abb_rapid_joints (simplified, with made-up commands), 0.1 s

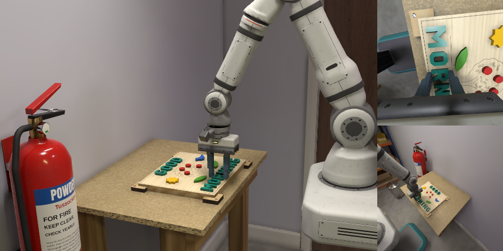R joints -2 20 134 0 26 -82, 426 12 35, 0 0 -100, 99 -11 0, 35. Torso joints 502. Base. Camera 92 1282 579, 30 -91 -29, -95 -31 -3
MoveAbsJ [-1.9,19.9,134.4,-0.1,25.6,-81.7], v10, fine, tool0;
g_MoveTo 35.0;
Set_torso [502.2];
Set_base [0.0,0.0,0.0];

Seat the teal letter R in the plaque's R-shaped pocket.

MoveAbsJ [-2.0,20.0,134.5,-0.2,25.5,-81.7], v10, fine, tool0;
g_MoveTo 50.0;
Set_base [0.1,0.0,0.0];
